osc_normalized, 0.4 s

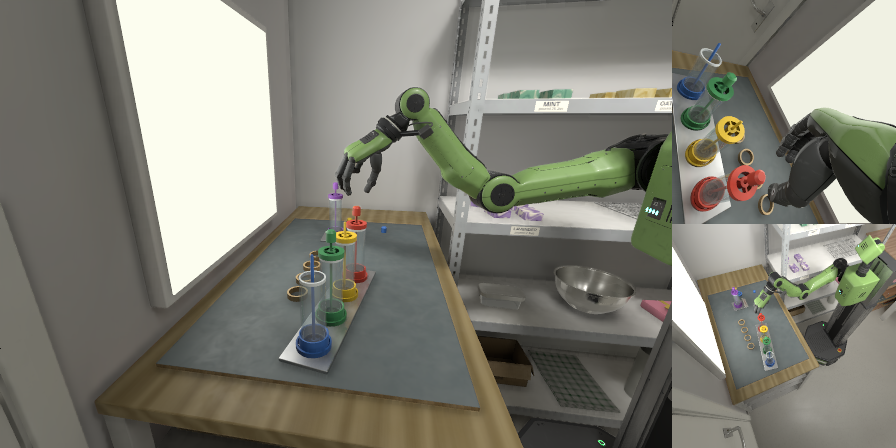R 722 -75 258, 15 -21 -97, 87 49 3, 36, tips 15 21 124, 23 72 126, 7 72 125, -10 41 66. Base. Camera 656 651 412, 15 -94 -32, -99 -16 0

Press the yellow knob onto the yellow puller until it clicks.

[0.000, 0.000, 0.000, 0.000, 0.000, 0.000, 0.26, 0.000, 0.000, 0.000, 0.000, 0.000, 0.000, 0.000, 0.000, 0.000, 0.000, 0.000, 0.000, 0.123, 0.002, 0.056]
